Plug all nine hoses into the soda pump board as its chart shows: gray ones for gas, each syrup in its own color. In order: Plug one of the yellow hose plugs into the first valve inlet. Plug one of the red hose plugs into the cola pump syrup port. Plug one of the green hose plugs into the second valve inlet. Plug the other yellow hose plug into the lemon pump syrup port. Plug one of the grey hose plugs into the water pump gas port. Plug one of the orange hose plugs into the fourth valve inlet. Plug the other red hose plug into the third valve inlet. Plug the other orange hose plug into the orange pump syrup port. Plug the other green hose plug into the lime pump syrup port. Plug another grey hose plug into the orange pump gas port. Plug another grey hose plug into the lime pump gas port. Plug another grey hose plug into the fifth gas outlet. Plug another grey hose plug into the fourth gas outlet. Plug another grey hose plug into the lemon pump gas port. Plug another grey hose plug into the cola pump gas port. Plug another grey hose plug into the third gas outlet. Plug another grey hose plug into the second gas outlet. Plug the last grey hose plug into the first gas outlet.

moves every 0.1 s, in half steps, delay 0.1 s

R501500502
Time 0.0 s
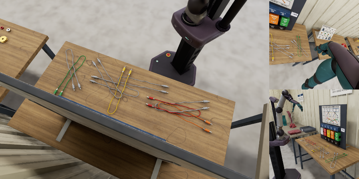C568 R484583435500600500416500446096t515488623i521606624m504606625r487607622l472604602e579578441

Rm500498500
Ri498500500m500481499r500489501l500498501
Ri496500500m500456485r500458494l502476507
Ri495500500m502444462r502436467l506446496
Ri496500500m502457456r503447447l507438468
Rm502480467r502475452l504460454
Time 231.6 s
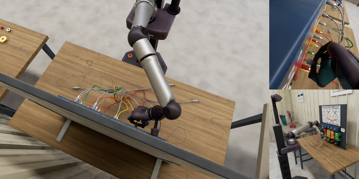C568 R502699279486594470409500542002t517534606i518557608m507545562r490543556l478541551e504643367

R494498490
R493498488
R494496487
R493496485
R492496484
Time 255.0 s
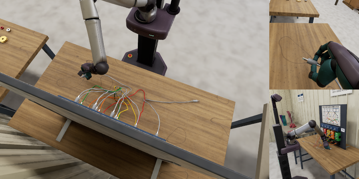C568 R421727362467592477443500582002t517534606i519558607m507545563r490543556l478542551e446623418

R610420490502478499500
R613426477502478499500
R615432465500478500500e544460487
R613434462500478500500e543468482
R613434462500478500500e542470481
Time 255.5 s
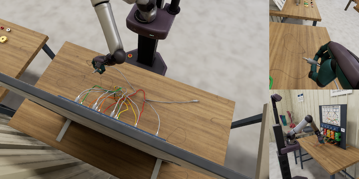C568 R445710360471591472430500571001t518535605i518558607m507545563r490543556l478542551e456609420

R612434460500478500500e544470477
R613434462500478500500e544474477
R613436458500478500500e545478474
R608436451500476500500e543484471
R601436439500476500500e540490463
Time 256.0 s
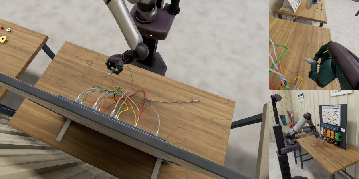C568 R471695351476591467419500558001t518535605i518558607m507545563r490543556l478542551e466603415

R589440423500476500500t502516492i503484490m500501499r500501499e538502455
R576446407499478498500t502511495i503488493m500501498r500501498l500501499e535512447
R562450395499478498500t502509496i502489494m500501499r500501499e532520442
R552454387497478499500t502512495i500487492
R545454384498478501500t503514493i498485490
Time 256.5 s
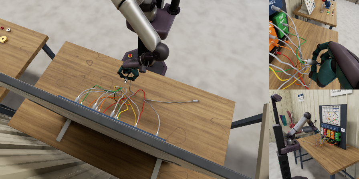C568 R491682332483592464410500543002t517535606i523557608m507546561r490543555l478542550e474603404

R544456382498478501500t504516491i501484489l501499501
R541458380498478501500t505518490i500482488m500499501
R533466380497478499500t505520488i503481486
R517484383497484499500i504481487
R498502395497490499500
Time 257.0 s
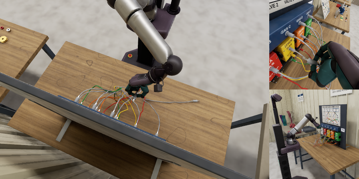C568 R501673305489592462404500527002t518534606i518557607m507545562r490544555l478542551e484610390

R484514414497494502500
R477518437
R482512464
R489506486
Rt503516492i503484490
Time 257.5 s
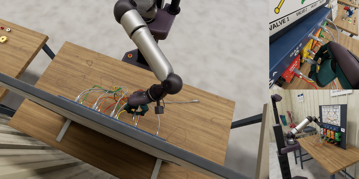C568 R499675286490591460403500522002t518534606i519557607m507545563r490544555l478542551e490620381

Rt502512495i502488493m500501499r500500499l500501499
Rt502509497i501491495
hold
Ri500490494l500500501
Rt503510495i502491495m500499501r500500501
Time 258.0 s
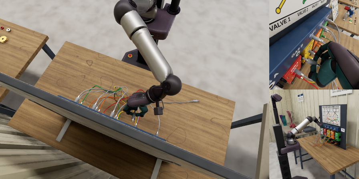C568 R499676286490591460403499522003t518533607i518557607m507546562r490543555l478543550e490620380

hold
hold
hold
hold
hold
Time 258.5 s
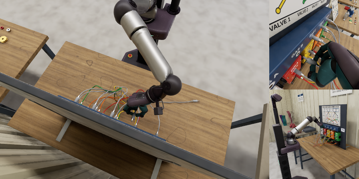C568 R499676286490591460403500522003t519533607i519557607m507545563r490543556l478542551e490620380

hold
hold
hold
R497498502502502499500
R495496496507506496500
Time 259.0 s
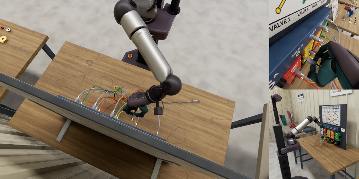C568 R499676286490591460403500522003t519533607i519557607m507545563r490543556l478542551e490620380

R494494490513510494500
R493492485517508494500
R493494485517504497500
R493494488511500498500t500511495
R493496493
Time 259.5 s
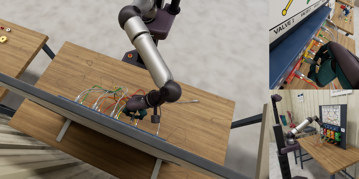C568 R498675284492595469404500527003t519533607i519557607m507545563r490543556l478542551e495625376

R494496494502500499500
R495498496
hold
hold
hold
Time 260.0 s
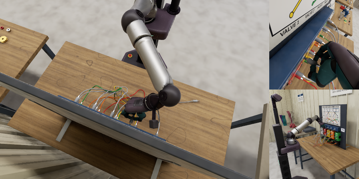C568 R497675282492596472404500527003t518533607i519557607m507545563r490543556l478542551e497627375

hold
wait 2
R498498501
R497498499
R497498495
R496498493
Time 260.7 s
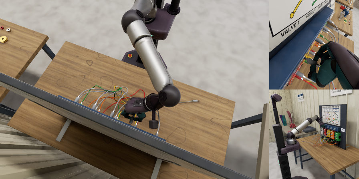C568 R497675281492596471404500527003t518533607i519557607m507545563r490543556l478542551e498627374

R494498490t502512494i502490495
R493496488t502514493i502488494
R494496487t503516491i503486492
R494496487t503518490i503485490
R493498485t504519488i504482488
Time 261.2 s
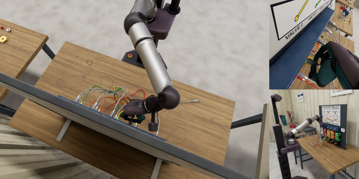C568 R496674279492596472404500527002t517534606i518558608m507545563r490543556l478542551e500629373

R492498484t504521488i505481487
R493496485
R495496492t503520488
hold
hold
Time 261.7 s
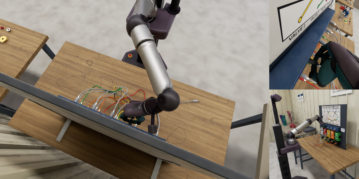C568 R496674278492596472404500527001t517535606i518558608m507545563r490543556l478542551e502631372

hold
hold
R496498500
R497500507
R499500510
R499498510
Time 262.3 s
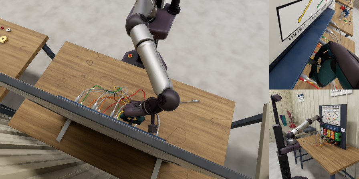C568 R496675278492595471404500527001t517535606i518558608m507545563r490543556l478542551e501630372

hold
Rt502518489i504482488
Rt501515492i503485491
Rt502517490i504483489
Rt502519488i504481487
R499498506t501516491i503485491
Rt500506497i501494497
Rt500499500i500501500
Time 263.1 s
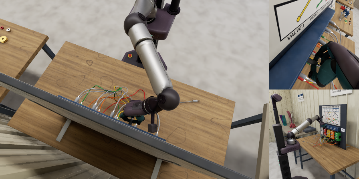C568 R496675278492596471404500527002t518534606i518558608m507545563r490543556l478542551e500629373

Rt500497500i500503500
Rt500495500i500505500
Rt499492499i499509499m500499505r500498503l500499501
Rt499493500i499507499m500498507r500499503l501497504
Rt499498500i499504500m500498508r500498506l501497506
R500496504m499500506r500499503l501499503
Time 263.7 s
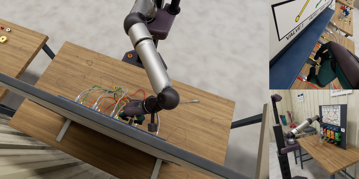C568 R496675279492596471404500527014t517526606i518567607m507543567r490542558l478541552e500629373

R504476514500498500500t500502500i500499500m499501505r500497504l500500502
R509454530500494500500i500499500r500498503l501500502
R520444554497482499500r500499503l500500502
R529448576497470499500r500500502
R551476586497456499500l500500502
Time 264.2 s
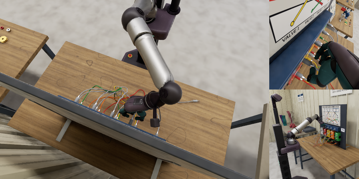C568 R498669283494595471403500523013t517527606i517567608m506544574r490539564l478539557e496623377

R575508585497446499500r500501502e439442569
R596542570497442499500
R602560557497444499500
R604568546499446498500
R604572541499446498500
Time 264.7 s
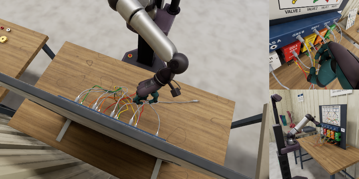C568 R515671299505594468401500484013t517527606i517567608m506544574r490540566l478539559e484610391

R604574538499446498500
R604574538497446499500
R604574538496446498500
R603574540498446497500
R603574540498448497500e504536469
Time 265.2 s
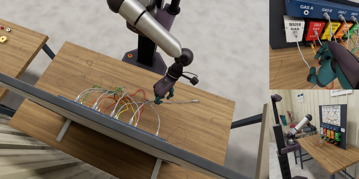C568 R539688307518594471416500445013t517527606i517567608m506544574r490540566l478539559e484612389

R604574538498448497500
R604572538498448497500
R603572537498446497500
R603572537498446497500
R603574537498446497500e526556458
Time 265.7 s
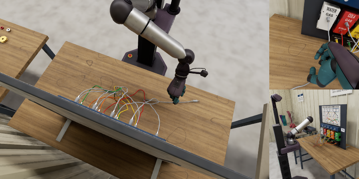C568 R563705316530593480445500416013t517527606i517567608m506544574r490540566l478539559e486621382

R602576538498446497500e526562458
R598578535498446497500e527568460
R582584529498448497500e523570465
R559588519500452496500e514572470
R531584511501460497500e501564478
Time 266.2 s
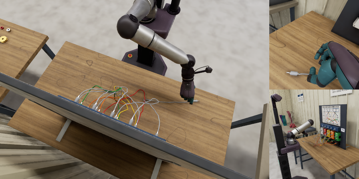C568 R586723324538592494484500401013t517527606i517567608m506544574r490540566l478539559e493634373

R510572505499468498500e493556485
R501546502499480498500
R497522499
R498504501
hold
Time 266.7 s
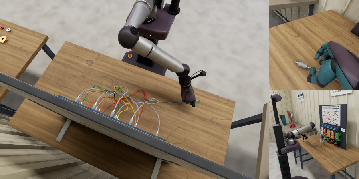C568 R590737325539592503507500400013t517527606i517567608m506544574r490540566l478539559e492645369

hold
R513514501
R528530504500502500500
R538546504
R534548502498504501500
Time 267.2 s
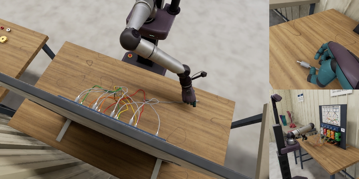C568 R593741325539592503506500400013t517527606i517567608m506544574r490540566l478539559e494647368

R523544502
R511536503
R501522502e502526496
hold
hold
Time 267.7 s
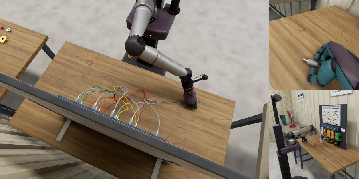C568 R597749325539592502505500400013t517527606i517567608m506544574r490540566l478539559e500655366

Rt500505500i500495500
hold
Ri500495500
Ri501495500
Ri501495500
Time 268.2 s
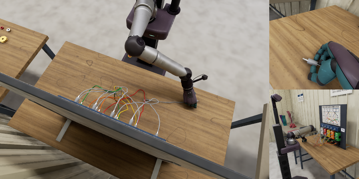C568 R597750325539592502505500400006t517532606i518563608m506544574r490540566l478539559e499656366

Rt500501500i501494500
Ri500499499
Rt501503498i501496497m500500499r500500499
Rt501507496i501493495m500500497r500500497l501500498
Rt502510495i502490495
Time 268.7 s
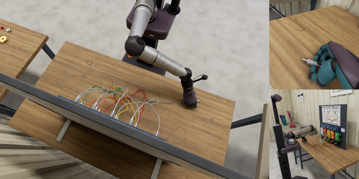C568 R597749325539592502505500400003t517533606i519559608m506544573r490540566l478539559e499656366

Rt501509496m500500497r500500497l501501497
Rt501510496i502490496m500500497r500500497
Ri501490495m500500497l501500498
Rm500500497r500500497l500500498
Rm500500497r500500497l500500498
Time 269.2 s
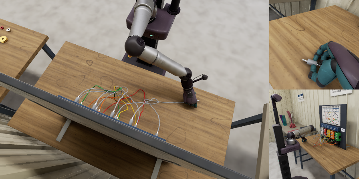C568 R597750325539592502505500400002t518534606i519558608m506544568r490540561l479540556e499656366

hold
R499496503t502513493i503488493m501500497r500501497l500501498
R499478503t503519489i504482489l500501498
R499454503500502500500t503520488i503481488m500501498
R499424503500516500500t503521487i500480487m500501498r500501499l500501498
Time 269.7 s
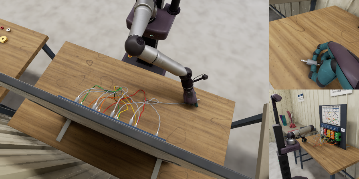C568 R597748326539592502505500400001t517534606i521557608m507544564r490541558l478541552e499655366

R496402500500532500500e508442509
R479386501499552498500r499501499
R457380496499566498500
R431384491500574500500
R412394484500576500500
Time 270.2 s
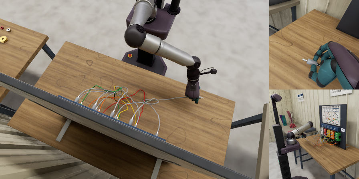C568 R593725324538592488472500404001t517534606i519557608m507545563r490542556l478542551e500642368

R398402481500576500500e483442525
R393406480500574500500
R394408477500574500500
R393410473500574500500
R395412464500576500500
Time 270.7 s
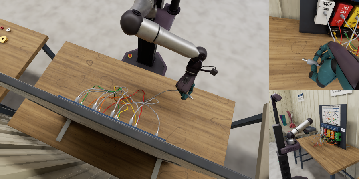C568 R570704319526591469424500435001t517534606i519557608m507545563r490542556l478542551e496628374

R394416455500576500500
R397420444500576500500e508488505
R399422436500576500500e517500497
R400428431500574500500e531500493
R400430428498574501500e552490496
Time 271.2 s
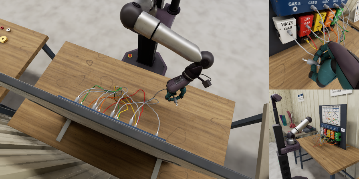C568 R547686306506591460401501487001t517534606i519557608m507545563r490542556l478542551e496622378

R401432425498572501500e568490492
R406436422498568501500e577516480
R416456416498554501500
R430484414498538501500
R447506422498520501500
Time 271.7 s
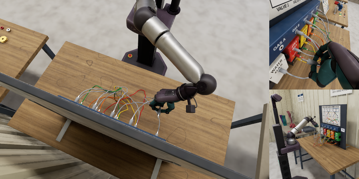C568 R525673288485591462407500537001t517534606i519557608m507545563r490542556l478542551e510624374

R463516438
R479512463
R490506485
hold
hold
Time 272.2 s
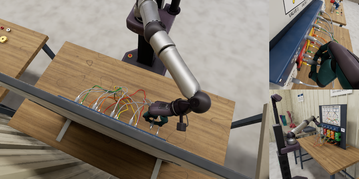C568 R519675277483591463409500542001t517534606i519557608m507545563r490542556l478542551e521636369

R498500504498500501500
hold
R498498504
R498498501
R498496497503502498500
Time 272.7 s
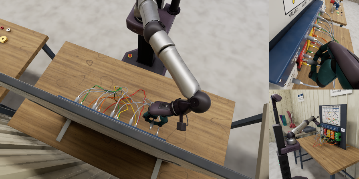C568 R519676277482591462409500542001t517534606i519557608m507545563r490542556l478542551e521636369

R500496496507502496500t504521487r500501499
R498494497508502497500
R498496501
hold
R497498507
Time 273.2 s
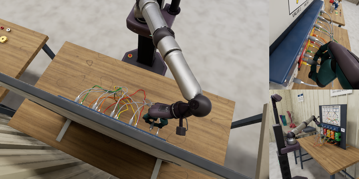C568 R519675276484593466410500543001t518534606i519557608m507545563r490543556l478542551e532644368

hold
hold
hold
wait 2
R502498511
R504500518
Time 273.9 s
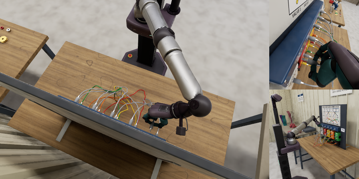C568 R519675276483593466410500543001t518534606i519557608m507545563r490543556l478542551e532645368

R504498526
R504498528
R504498521501500497500
hold
hold
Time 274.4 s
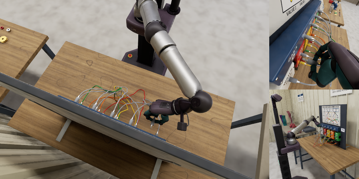C568 R520675280483592466410500543001t518534606i519557608m507545563r490543556l478542551e522636369

hold
hold
R496498505 B500501500
R494498506 B500502500
R490498506 B500504500
R486498508 B501506500
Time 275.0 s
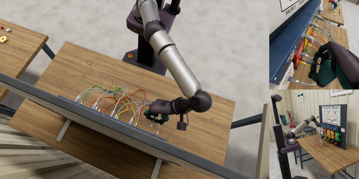C568 R521675280484593466410500544001t518534606i519557608m507545563r490543556l478542551e521636369

R482496509 B501507501
R480498510 B500509501
R477498512 B500510500
R475498516 B500512500
R472498515 B500512500
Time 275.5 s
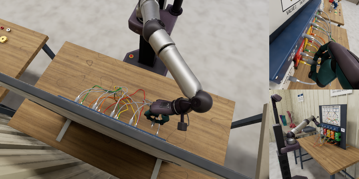C568 R521675279484593466410500543001t518534606i519557608m507545563r490543556l478542551e520633368

R469498515 B500514500
R466498517 B500514501
R466498517 B500515501
R464496518 B500516501
R462498519 B500517500
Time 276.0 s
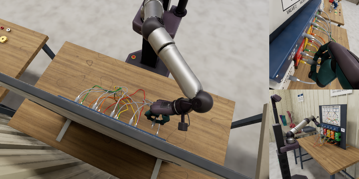C568 R521675279484593466410500543001t518534606i519557608m507545563r490543556l478542551e518629367

R464498518 B500517500
R461498517500502500500 B500517501
R460498518 B500517501
R462498519 B500516500
R462496519 B500516500
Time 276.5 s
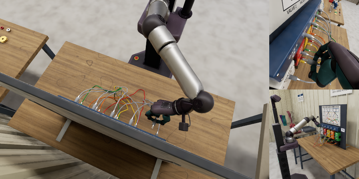C568 R522676279484593466410500544001t518534606i519557608m507545563r490543556l478542551e519625367

R464496518 B500516501
R467498516 B500515501
R469498515 B500514500
R467498516 B500513500
R471498514 B500512500
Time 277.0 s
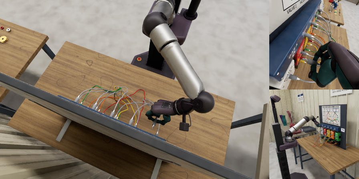C568 R522675279484593466410500544001t518534606i519557608m507545563r490543556l478542551e520622367

R475498513 B500511501
R479498511 B500509501
R480498510t505521486 B500508500
R482498509 B500506500
R488498507 B500505500
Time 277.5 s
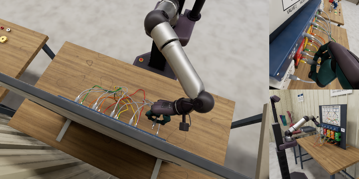C568 R522675279484593466410500543001t518534606i519557608m507545563r490543556l478542551e521621367

R493498507 B500503500
hold
hold
hold
hold
